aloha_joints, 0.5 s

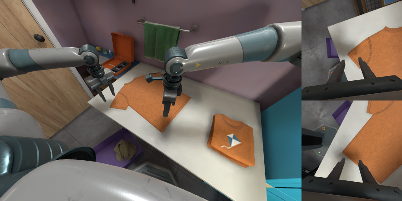R joints 107 10 -101 118 -78 76 7, 432 42 145, 0 0 -100, 99 14 0, 55. L joints 105 75 -108 127 91 -85 -62, 447 402 103, 0 0 -100, 91 -41 0, 54. Torso joints 628. Base. Head 18 50. Camera 128 26 569, 61 20 -77, 31 -95 0
[1.832, 1.305, -1.877, 2.222, 1.590, -1.486, -1.085, 0.42, 1.868, 0.178, -1.761, 2.059, -1.369, 1.321, 0.119, 0.43, 0.628, 0.000, 0.000, 0.000, 0.312, 0.874]

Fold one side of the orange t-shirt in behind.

[1.801, 1.304, -1.889, 2.219, 1.560, -1.456, -1.085, 0.31, 1.841, 0.145, -1.839, 2.118, -1.456, 1.237, 0.551, 0.32, 0.629, 0.000, 0.000, 0.000, 0.313, 0.874]
